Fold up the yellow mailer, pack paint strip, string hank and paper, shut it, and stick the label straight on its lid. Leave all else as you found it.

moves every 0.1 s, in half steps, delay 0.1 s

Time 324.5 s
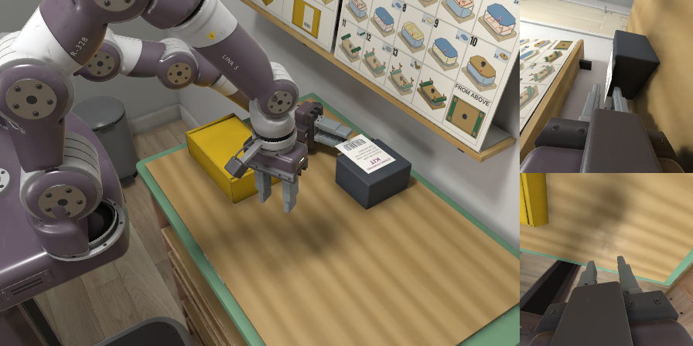C542 R493662409500600500585500447040e448552394 L535681476579499438502600501024e440637493

L497498499500500500476
hold
hold
hold
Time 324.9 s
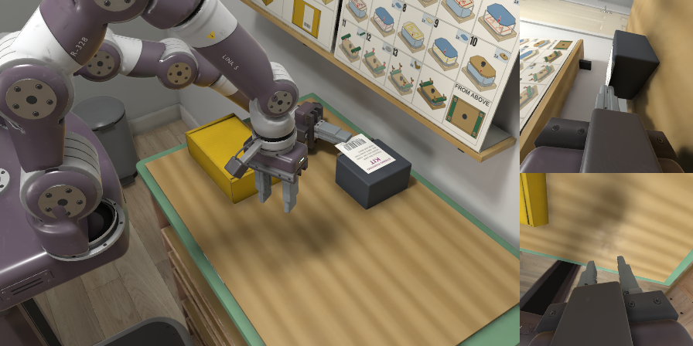C542 R493662409500600500585500447040e449552394 L535682476579499438502600501000e440637493

hold
hold
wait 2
L497494499
L495484503
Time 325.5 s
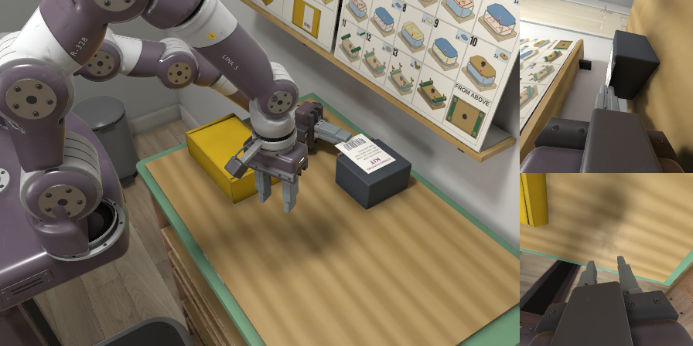C542 R493662409500600500585500447040e449552394 L535681476579499438501600501000e440637493

L493470507
L491456508
L491446508
L491444508
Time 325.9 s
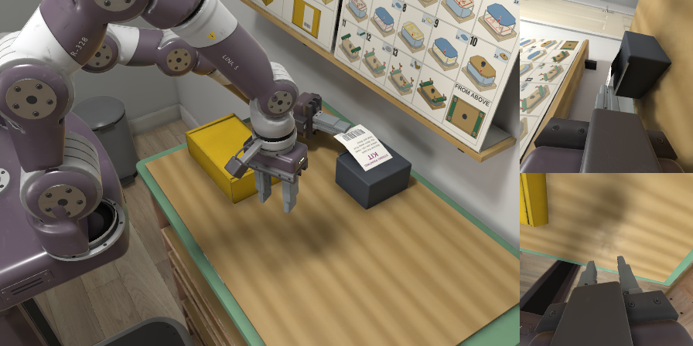C542 R493662409500600500585500447040e449552394 L534673478579499439502600501000e441627495

L493448507
L494466506
L497486502
hold
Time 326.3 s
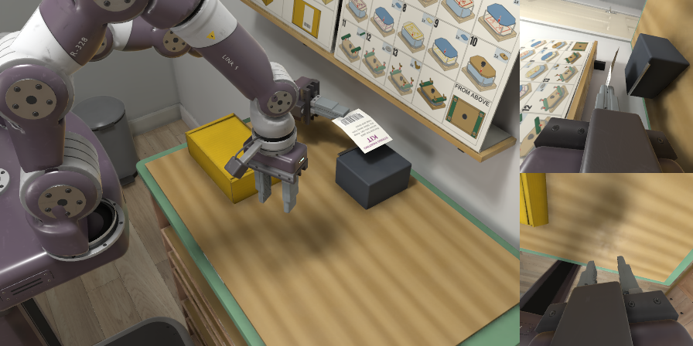C542 R493662409500600500585500447040e449552394 L533666479579499439501600501000e441620496

hold
B500500501
L497498499 B496498508
B490493520
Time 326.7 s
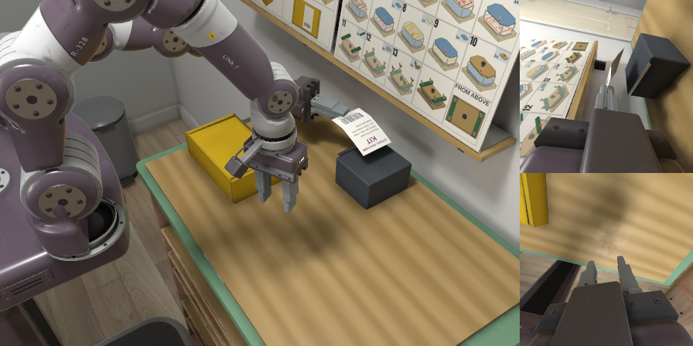C542 R493662410500600500585500448040e448552394 L533666480579499439502600501000e439620496

B483488535
B477484548
B472481558
B469478566
